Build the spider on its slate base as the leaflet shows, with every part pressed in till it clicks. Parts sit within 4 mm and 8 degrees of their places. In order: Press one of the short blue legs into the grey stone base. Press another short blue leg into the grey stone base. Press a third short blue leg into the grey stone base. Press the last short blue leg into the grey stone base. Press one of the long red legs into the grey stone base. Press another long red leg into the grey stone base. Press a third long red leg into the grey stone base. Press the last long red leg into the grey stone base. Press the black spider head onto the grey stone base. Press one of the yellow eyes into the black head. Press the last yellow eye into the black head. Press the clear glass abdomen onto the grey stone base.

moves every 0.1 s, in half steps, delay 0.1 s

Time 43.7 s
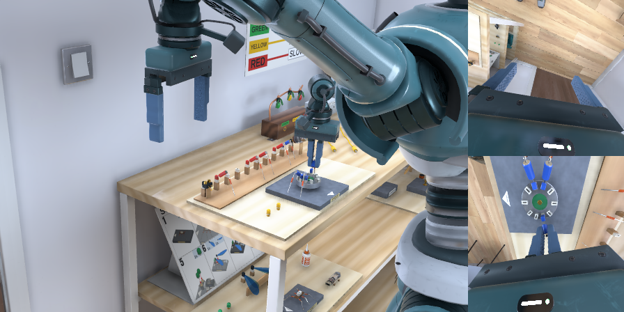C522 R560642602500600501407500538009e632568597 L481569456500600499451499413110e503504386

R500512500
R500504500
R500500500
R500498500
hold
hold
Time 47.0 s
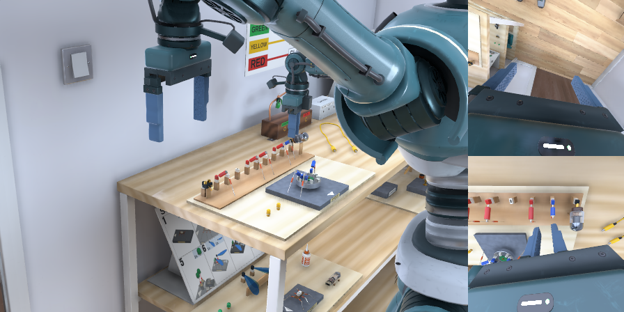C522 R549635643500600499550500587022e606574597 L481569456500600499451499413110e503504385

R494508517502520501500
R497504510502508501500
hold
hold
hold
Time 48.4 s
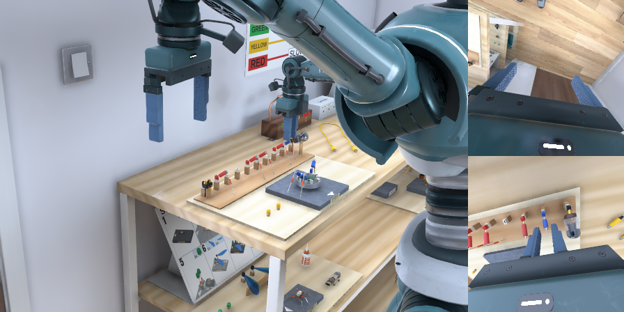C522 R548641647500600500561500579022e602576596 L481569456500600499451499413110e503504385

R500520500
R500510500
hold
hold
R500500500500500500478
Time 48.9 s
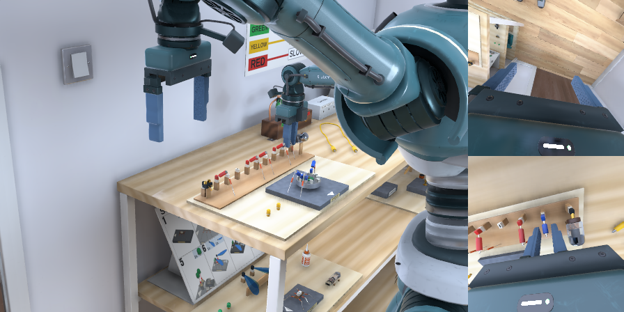C522 R548644647500600500560500580022e602577596 L481569456500600499451499413110e503504385

hold
hold
hold
hold
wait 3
R500490500
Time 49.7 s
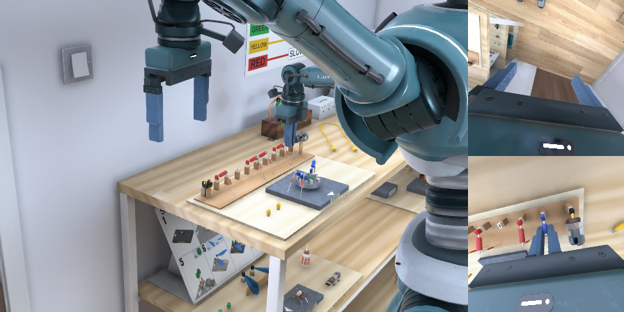C522 R548644647500600500560500580009e601577596 L481569456500600499451499413110e503504385

R500476500
R503458495500496500500
R506446483500488500500
R515444460500470500500
R523448438498452499500
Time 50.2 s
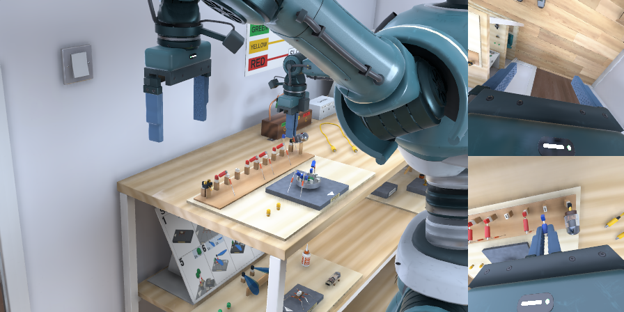C522 R549634643500600501552500586009e609573598 L480569456500600499451499413110e503504385

R532460420498438499500
R535476408498430499500
R535490404498426499500
R535498404498426499500
R535500404497426501500
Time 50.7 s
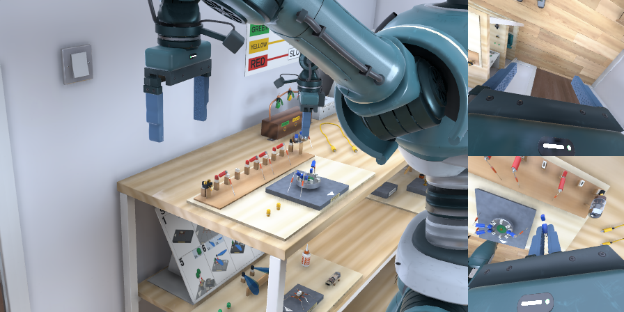C522 R557628620500600501493499600009e629566598 L481569456500600499451499413110e503504386

R535504406497426501500
R533514414498432499500
R528526425498442499500
R518536449498460499500
R511540472498478499500
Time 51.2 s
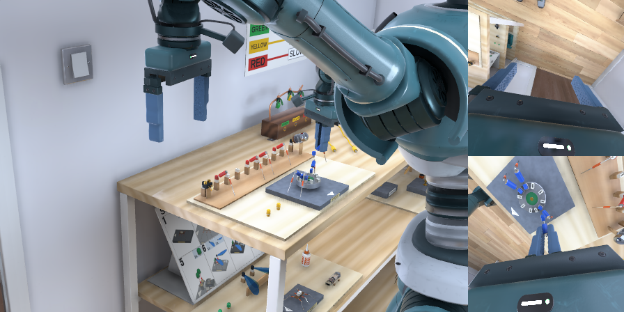C522 R564632600500600500442500581009e637560597 L481569456500600499451499413110e503504386

R503534488
R502524496500498500500
R500512500
hold
hold
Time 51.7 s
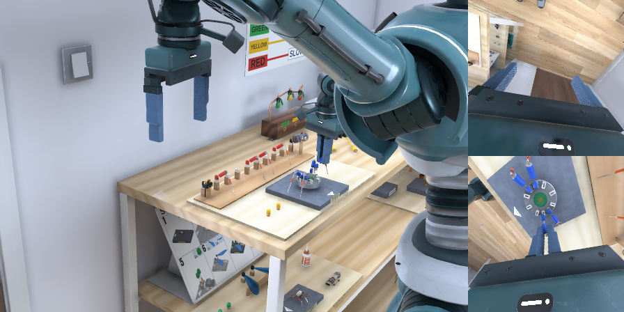C522 R565638598500600500439500579009e637562597 L481569456500600499451499413110e503504385

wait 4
R500504500
R498508499503500499500
R499510497
R501510498
R502510501
R500512500
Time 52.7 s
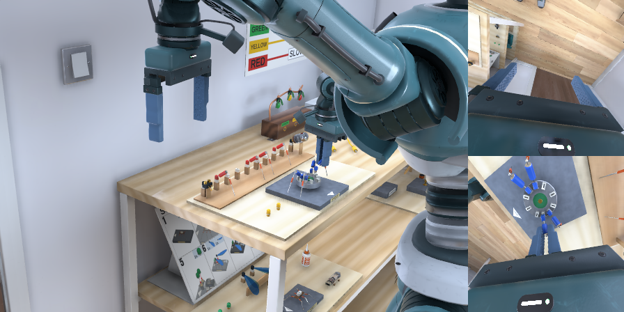C522 R565640598501600501439499579009e636563597 L481569456500600499451499413110e503504385

R500508500
hold
hold
R500504500
R500508500
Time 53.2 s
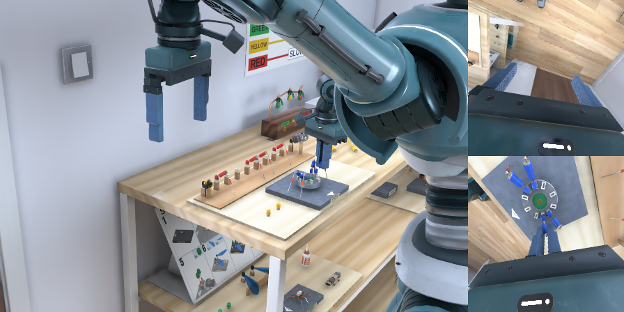C522 R565641598501600501439499579009e636564596 L481569456500600499451499413110e503504385

R500512500
R500514500
R500518500
R500522500
hold
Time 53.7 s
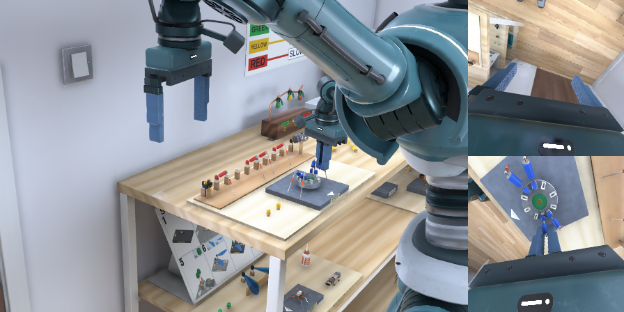C522 R565642598500600501439499579009e636564596 L481569456500600500451499413110e503504386

R500518500
R500512500
R500504500
R500500500
R500498500
hold
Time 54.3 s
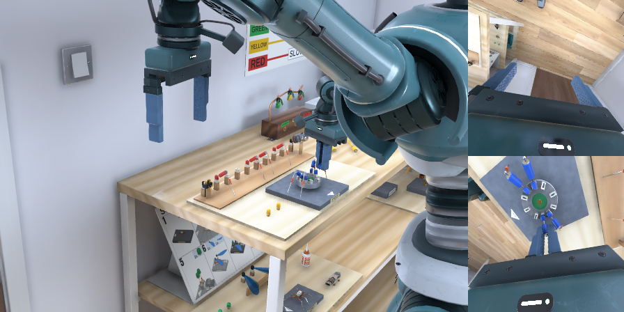C522 R565642598501600502439499579009e636564596 L481569456500600499452499413110e503504385

hold
R500498500500500500510
R500498500500500500504
R500498500
hold
R500496500
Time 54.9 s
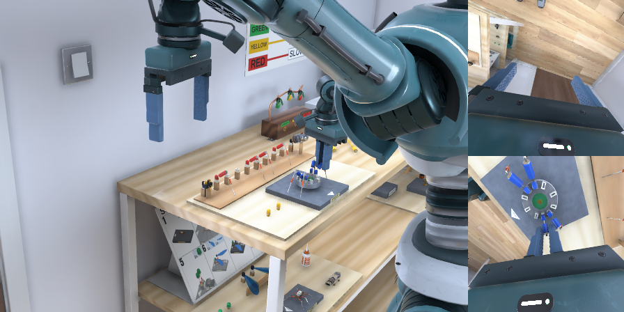C522 R565642598501600502439499579013e636564596 L481569457500600499451499413110e503504385

R500488500
R500478500
R500470500
R496470498500502500509
R488476497500506500500
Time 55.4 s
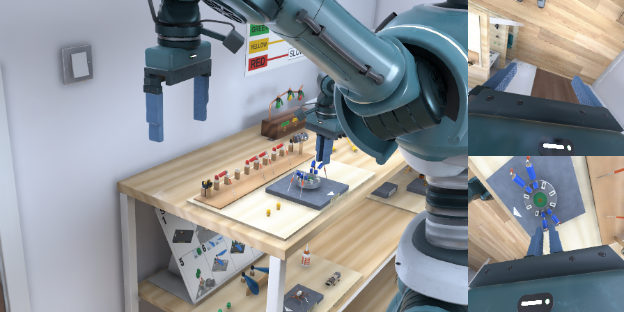C522 R565636598501600502439499579013e637562597 L481569456500600499451499413110e503504385

R462486491498520499500
R430494484498540499500
R400500476500556500500
R382500472500568500500
R373500468500572500500
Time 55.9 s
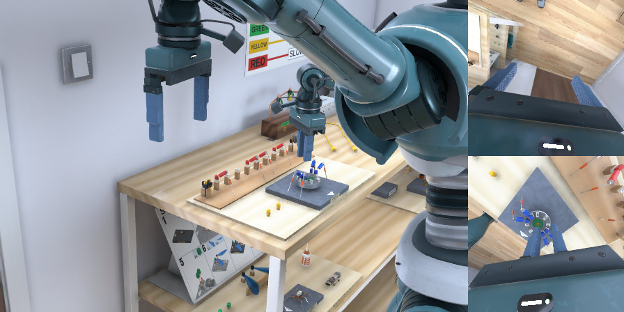C522 R545634594501600500474500596022e620577596 L481569457500600499451499413110e503504386

R371500469500574500500
R371500469502574501500
R372502467502574501500
R378504468501570503500
R389508473501564503500
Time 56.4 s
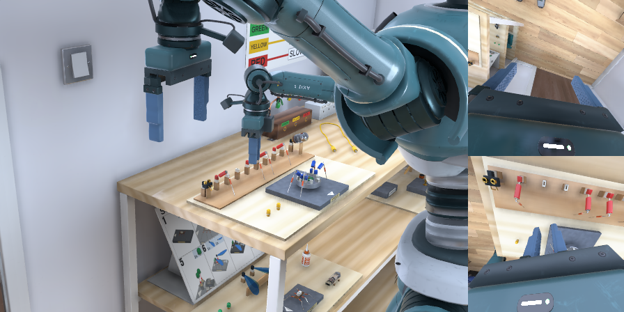C522 R512634585501600499538500592022e586587586 L480569456500600499451499413110e503504386

R414508481502550501500
R448508488502530501500
R476508495501514503500
hold
R499502502
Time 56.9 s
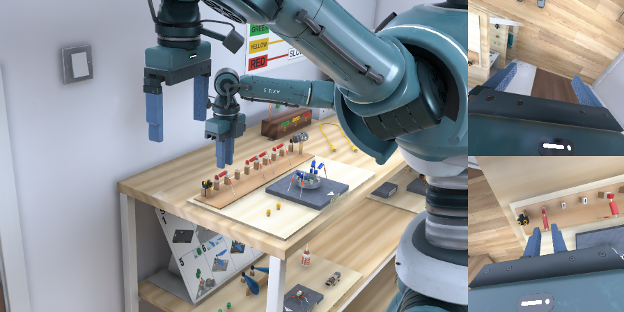C522 R499636582500600500561500579022e574586579 L481569456500600499451499413110e503504386

hold
hold
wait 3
R500510500
R500520500
R500530500
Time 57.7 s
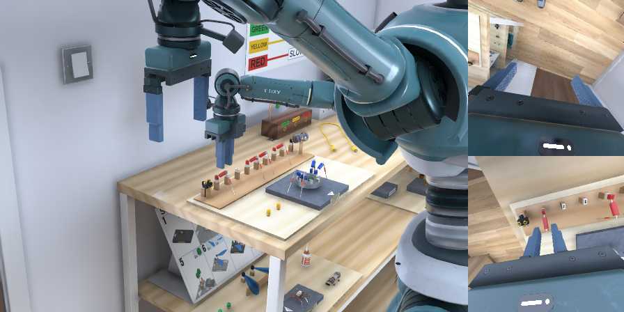C522 R499637583500600500560500580022e574587579 L481569456500600499451499413110e503504385

R500534500
R500530500
R500522500
hold
R500504500
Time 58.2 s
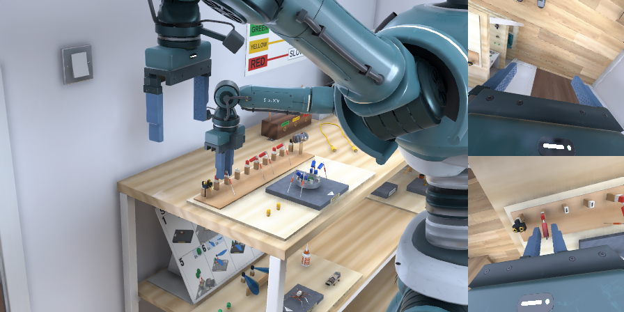C522 R499644583500600500560500580022e574589578 L481569456500600499451499413110e503504385

hold
R500500500500500500478
hold
hold
hold
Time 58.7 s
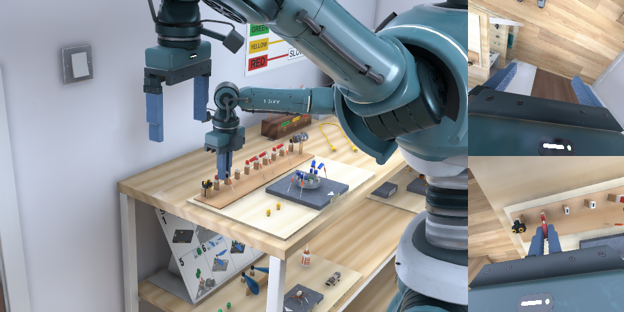C522 R499645583500600500560500580009e574589578 L481569456500600499451499413110e503504385

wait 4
R500488500
R502474501
R511456501500504500500e511498510
R528446498500510500500
R564440496500524500500
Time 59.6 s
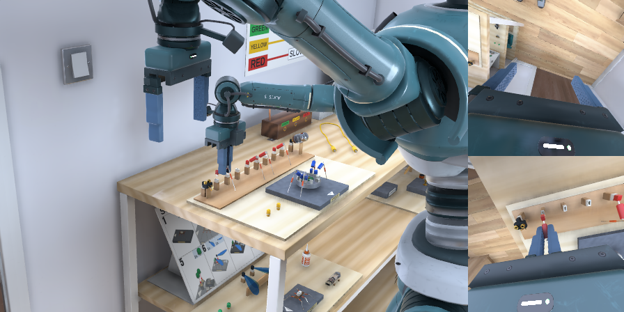C522 R500638583500600500562500578009e576588580 L480569456500600499451499413110e503504385

R600440495500538500500e587500544
R622454495499548497500e609488555
R632470493499552497500e619474553
R636488490497552496500
R633500491496552498500
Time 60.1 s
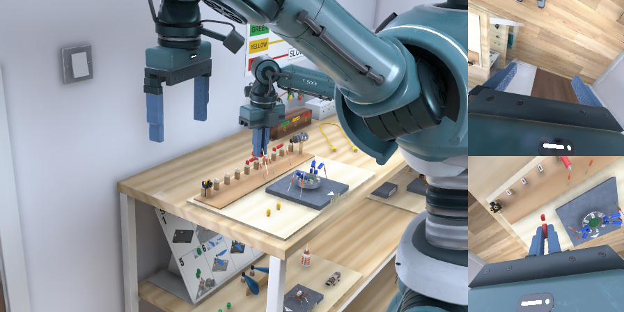C522 R528626581499600501586500550009e605585592 L480569457500600499451499413110e503504385

R629520491496550498500
R615534491498544499500
R583542494499532497500
R548544497499518497500
R519538498500508500500
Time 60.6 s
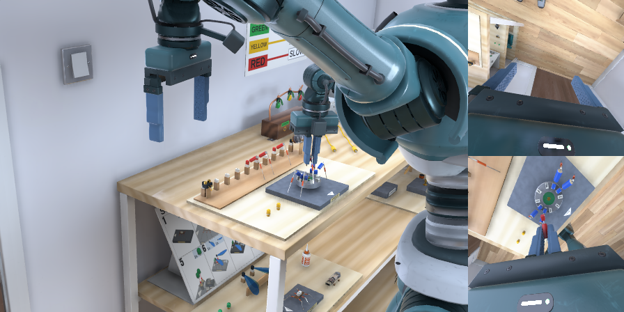C522 R556633578500600500599500516009e630579593 L481569456500600499451499413110e503504385

R504528500500502500500
R500514500
hold
hold
R500500500
hold
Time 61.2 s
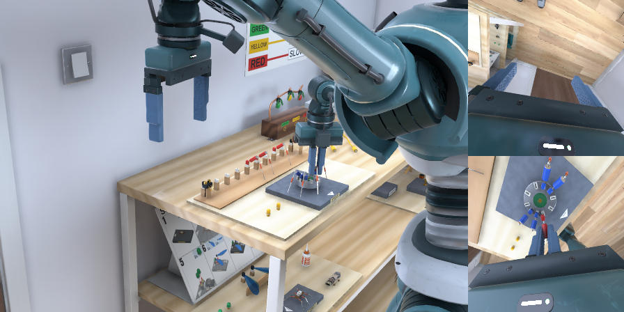C522 R557638578500600500599500514009e631580592 L481569456500600499451499413110e503504385

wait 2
R500504500
R499508497
R499510497498500499500
R498510499
R500510500
R500512500
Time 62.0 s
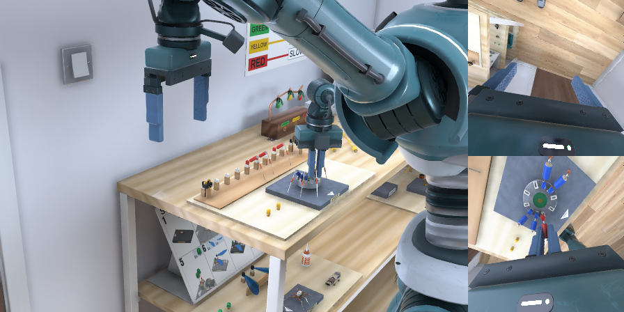C522 R557640578501600499599500514009e630581591 L481569456500600499451499413110e503504385

hold
hold
R500500500
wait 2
R500504500
R500508500
R500512500
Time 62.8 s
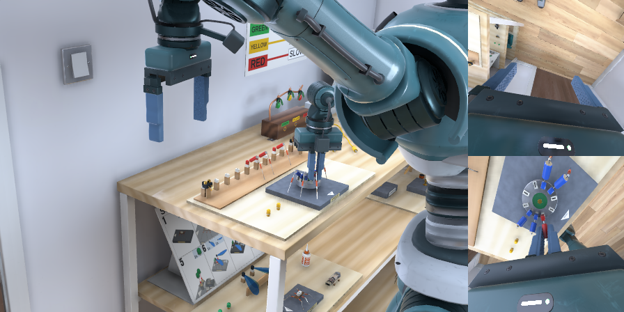C522 R557642578500600499599500514009e630581591 L481569456500600499451499413110e503504385

R500514500
R500518500
R500520500
R500520500
R500518500
R500512500
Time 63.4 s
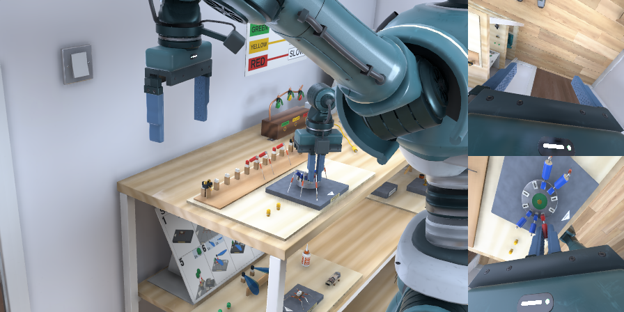C522 R557642578500600500599500514009e630582591 L481569456500600499451499413110e502504386

R500504500
R500500500
R500498500
hold
hold
R500496500500500500510
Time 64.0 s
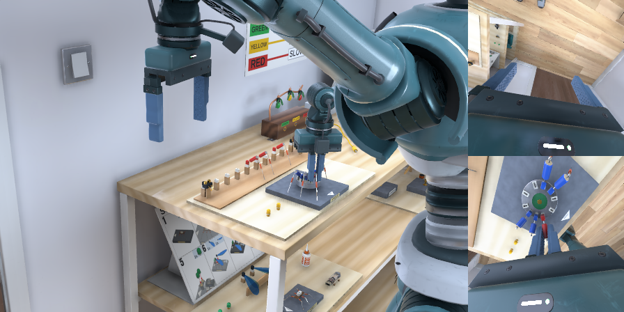C522 R557642578500600499599500514009e630582591 L481569456500600499451499413110e503504385

R500496500500500500504
R500498500
hold
R500496500
R500486500
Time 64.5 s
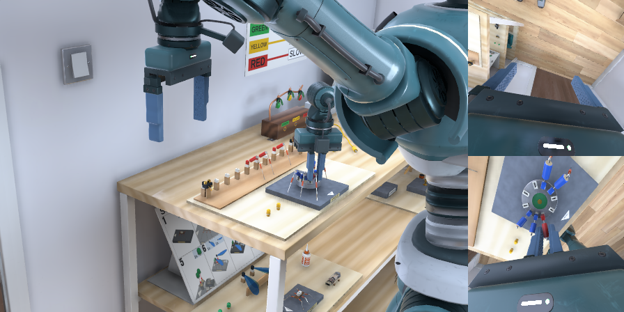C522 R557641578500600499599500514013e630581591 L481569456500600499451499413110e503504385

R499470502
R499456502
R485452513500490500509
R463454531500476500500
R437464552500464500500
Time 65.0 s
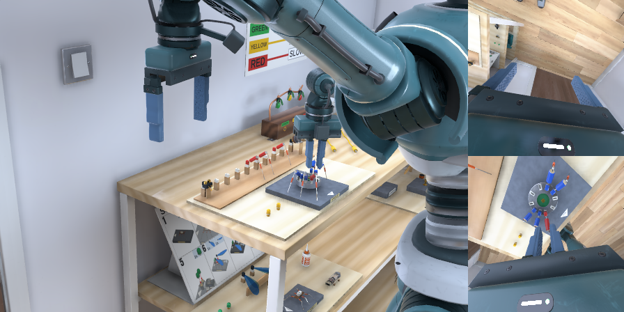C522 R553631581500600499598500522022e627579593 L481569456500600499451499413110e503504385

R419480567500454500500
R408498575502446501500
R406510579502444501500
R407522577502444501500
R411532574501446503500
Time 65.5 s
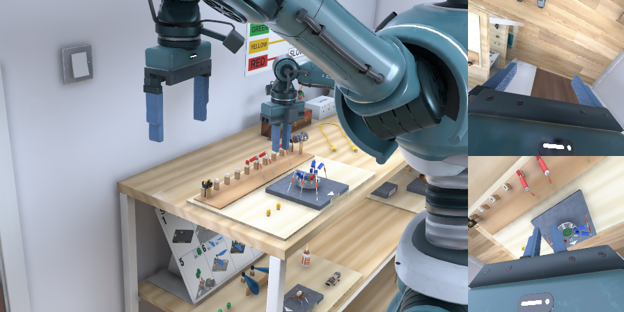C522 R531630600501600499578500563022e605582593 L481569456500600499451499413110e503504386

R426532562501456503500
R451526541504472502500
R476518522504486502500
R494510508502494501500
R498504504
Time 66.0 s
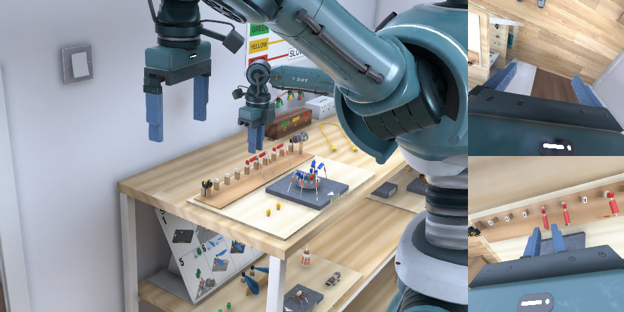C522 R520636610500600500561500580022e592581591 L481569456500600499451499413110e503504386

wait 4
R500500500
hold
hold
R500510500
R500520500
R501530498
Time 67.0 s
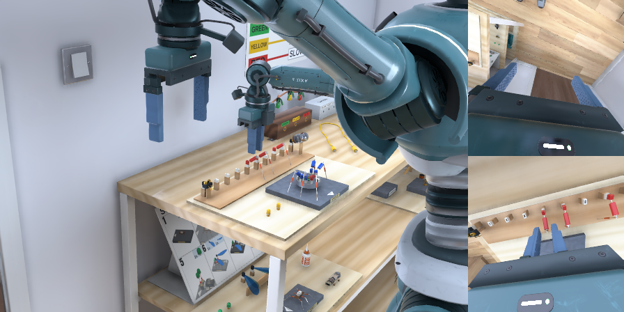C522 R520637610500600500561500580022e592582591 L481569456500600499451499413110e503504385

R500534500
R500530500
R500520500
R500510500
hold
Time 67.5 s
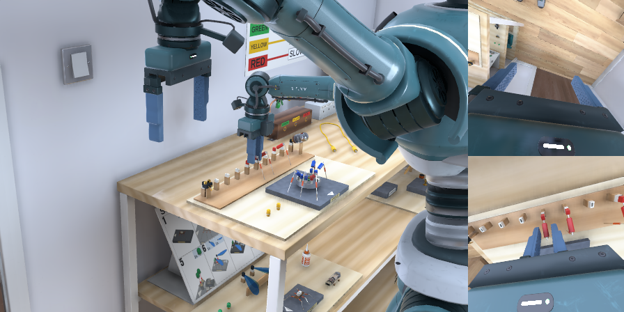C522 R520644610500600500561500580022e592584590 L481569456500600499451499413110e503504385

hold
R500500500500500500478
hold
hold
hold
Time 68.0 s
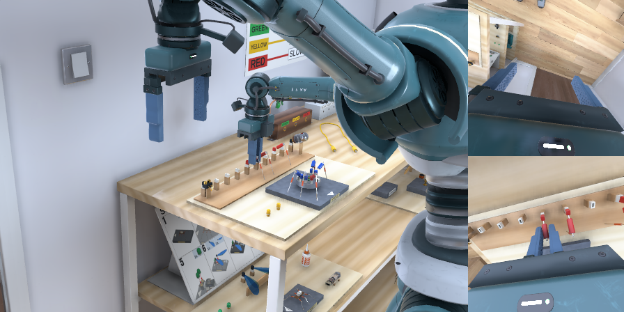C522 R520644610500600500561500580009e592584590 L481569456500600499451499413110e503504385

hold
hold
R500492500
R500482500
R501470498500502500500
R504466497500506500500
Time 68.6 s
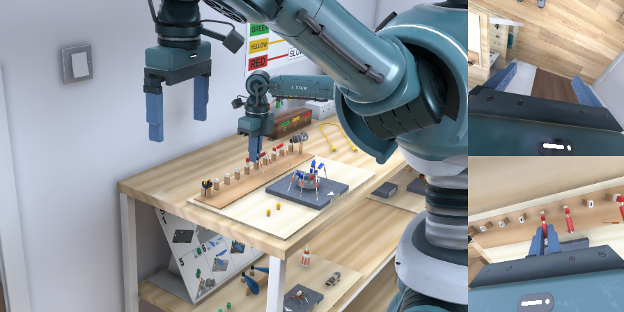C522 R520641610500600500561500579009e592583591 L481569456500600499451499413110e503504385

R507468495500518500500
R511476492500532500500
R517488484500550500500
R523496480500564500500
R527500477498574499500
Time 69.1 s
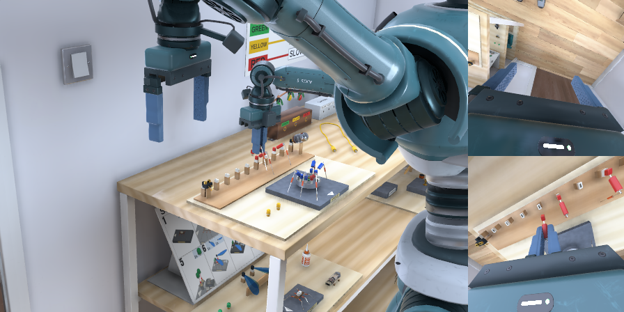C522 R523636607500600501584500554009e597583592 L481569456500600499451499413110e503504385

R527500475498580499500
R528500474500584500500e530524492
R529500472500586500500
R531500473498584499500
R530500475498584499500
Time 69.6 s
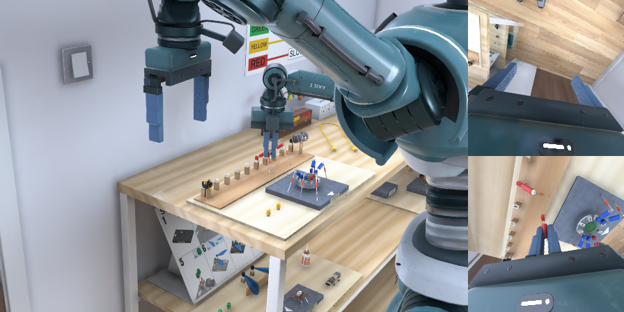C522 R531636600500600500598500482009e605588590 L481569456500600499451499413110e503504385

R530500475498584499500
R528500474500586500500
R528500474501586498500
R528502474499584497500
R527502475498578499500e522526477
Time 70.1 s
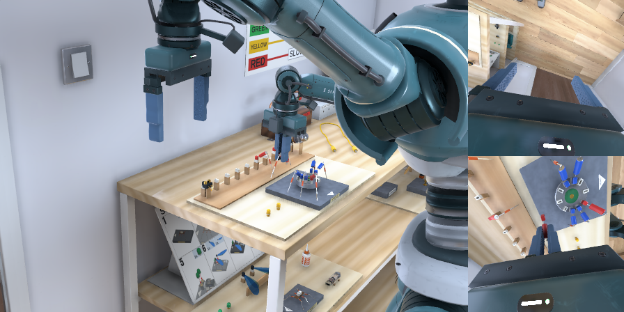C522 R538636593500600500559500419009e612593587 L481569456500600499451499413110e503504385

R524502478500572500500
R519506483500558500500
R513508486500542500500
R508508493500526500500
R504508495498512499500
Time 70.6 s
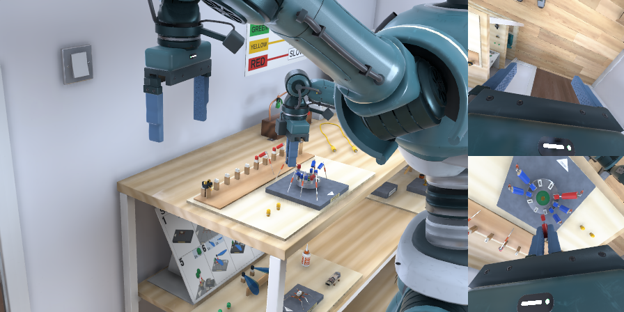C522 R543637589500600500516500401009e616598582 L481569456500600499451499413110e503504385

hold
R500502500500500500500
R500500500
hold
hold
hold
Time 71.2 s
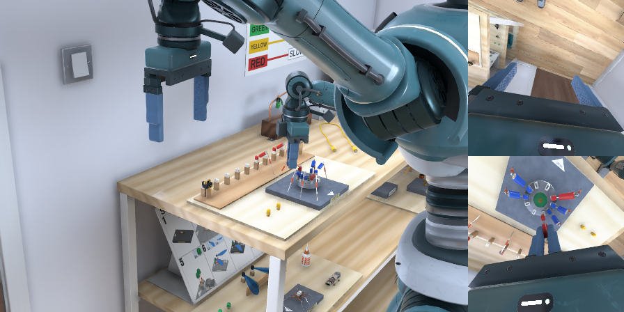C522 R543638589500600500514500401009e616598582 L481569456500600499451499413110e503504385

hold
R500504500
R500508500
R501510498
R500510500
R498510499
R498512499
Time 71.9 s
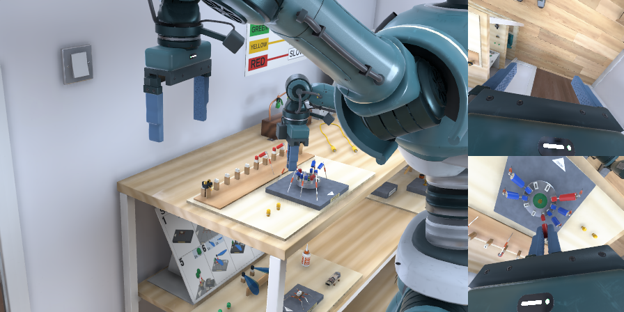C522 R543640589500600500514500401009e617599581 L481569456500600499451499413110e503504385

hold
R500504500
R500500500499500502500
hold
hold
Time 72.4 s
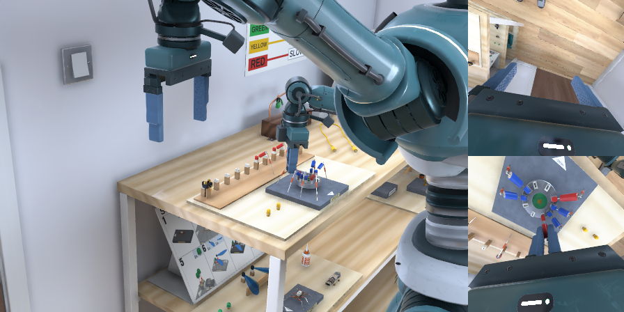C522 R543641589499600500514500401009e617599581 L481569456500600499451499413110e503504385

R500504500
R500508500
R500512500
R500516500
R500520500
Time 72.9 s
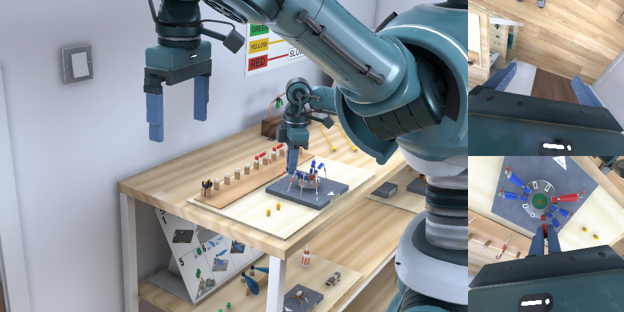C522 R543642589499600500514500401009e617599581 L481569456500600499451499413110e503504385

R500522500
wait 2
R500512500
R500506500
R500500500
R500498500
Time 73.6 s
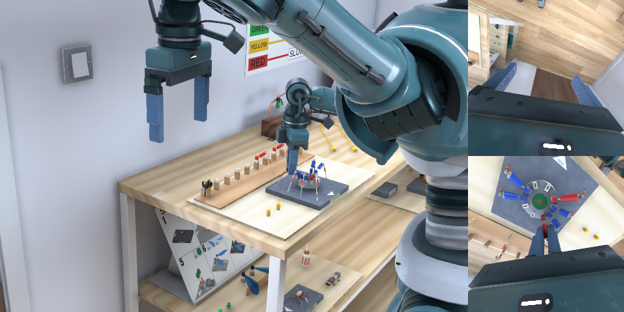C522 R543642589499600500514500401009e617599581 L481569456500600499451499413110e503504385

hold
hold
R500498500500500500510
R500498500500500500504
hold
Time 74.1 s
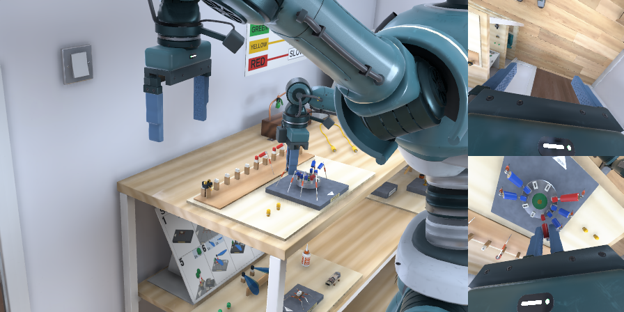C522 R543642589499600500514500401013e617599581 L480569456500600499451499413110e503504385

hold
R500494500
R500484500
R500470500
R499458502501498498500
